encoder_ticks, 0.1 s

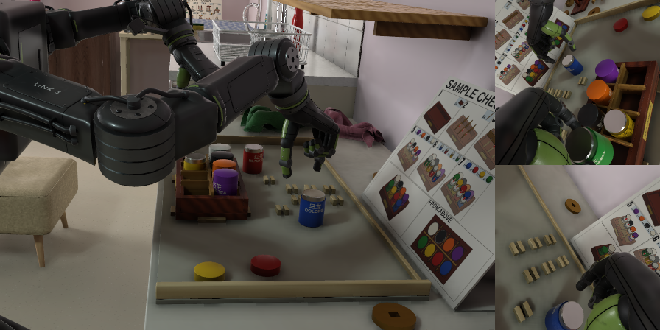R joints 79 36 -69 89 -111 70 -159, 582 -116 891, -1 0 -100, 86 51 -1, 38, tips 15 10 124, 15 83 125, 6 44 74, -10 40 66, -22 39 59. L joints 100 48 -86 127 79 -65 40, 398 74 935, -1 0 -100, -72 70 1, 25, tips 15 -18 124, 15 -73 125, 7 -45 63, -10 -42 56, -22 -42 51. Torso joints 304. Base. Camera 347 -1031 1208, 14 94 -32, 99 -12 6
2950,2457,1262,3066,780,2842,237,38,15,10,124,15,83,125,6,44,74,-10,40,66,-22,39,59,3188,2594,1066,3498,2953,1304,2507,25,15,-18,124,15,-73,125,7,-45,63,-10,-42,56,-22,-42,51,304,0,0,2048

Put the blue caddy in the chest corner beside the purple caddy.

2950,2452,1262,3013,780,2824,202,38,15,10,124,15,83,125,6,44,74,-10,40,65,-21,39,58,3178,2593,1061,3504,2940,1309,2514,10,15,-30,122,16,-61,123,7,-45,63,-10,-42,56,-21,-41,52,304,0,0,2048
